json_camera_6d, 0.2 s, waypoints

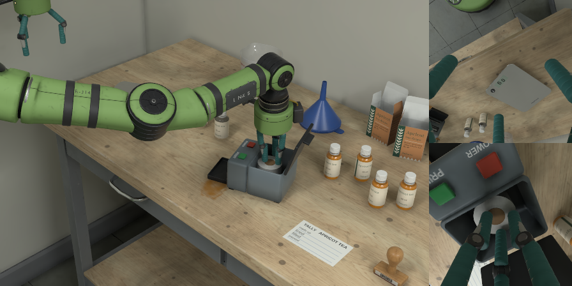R 132 28 1410, 5 76 65, 35 -62 70, 22. L -425 -235 1502, -1 84 55, -71 -40 59, 102. Camera 882, 1 -84 -55
{"right": {"position": [0.132, 0.028, 1.410], "rotation": [-0.934, -0.198, 0.297, 0.353, -0.625, 0.696], "gripper": 0.022}, "left": {"position": [-0.425, -0.235, 1.502], "rotation": [-0.709, 0.380, -0.594, -0.705, -0.396, 0.588], "gripper": 0.102}}

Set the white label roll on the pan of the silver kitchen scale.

{"right": {"position": [0.129, 0.028, 1.409], "rotation": [-0.982, -0.086, 0.169, 0.184, -0.648, 0.739], "gripper": 0.022}, "left": {"position": [-0.425, -0.236, 1.502], "rotation": [-0.709, 0.381, -0.594, -0.705, -0.396, 0.588], "gripper": 0.102}}
